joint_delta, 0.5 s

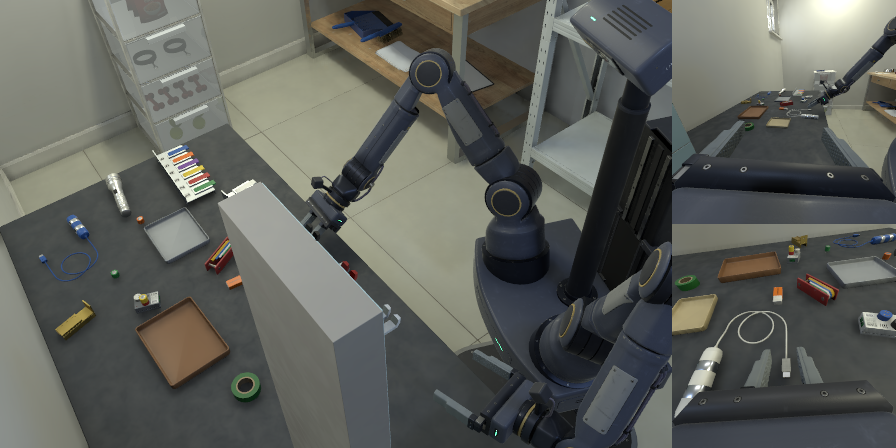R joints 39 32 14 109 103 19 25, 563 -329 788, 77 26 -57, 32 -95 0, 36. L joints 55 3 3 129 67 86 26, 348 249 968, 59 -81 -7, -80 -57 -15, 110. Torso joints 379. Base. Camera 590 785 1963, -7 -69 -72, -98 20 -9

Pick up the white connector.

R481518484504635501389492
